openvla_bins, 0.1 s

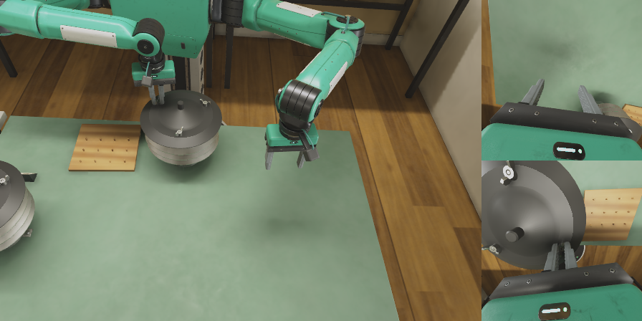R -244 -180 1064, -7 61 79, -98 11 -18, 12. L 108 7 898, -7 62 78, -99 4 -12, 70. Camera 945, 8 -61 -79

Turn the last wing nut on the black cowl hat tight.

128 128 128 125 155 163 0 128 128 128 128 128 128 163
